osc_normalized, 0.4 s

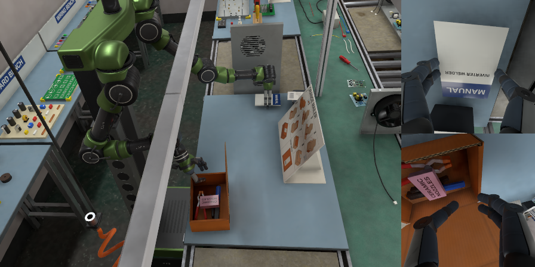R 322 -220 141, 47 23 -85, -6 97 23, 35, tips 0 -26 146, 12 25 147, -12 26 147. L 635 444 32, 0 -1 -100, 5 100 -1, 100, tips 0 58 145, 12 -59 146, -12 -59 146. Base. Camera 538 -1204 1342, -15 71 -69, 99 10 -11

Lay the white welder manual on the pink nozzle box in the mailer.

[-0.003, 0.000, 0.001, 0.000, 0.000, 0.000, 0.45, 0.000, 0.000, 0.000, 0.000, 0.000, 0.000, 0.000, 0.000, 0.000, -0.003, -0.001, 0.051, 0.000, 0.000, 0.000, -0.35, 0.000, 0.000, 0.000, 0.000, 0.000, 0.000, 0.000, 0.000, 0.000, 0.000, 0.000, 0.000]
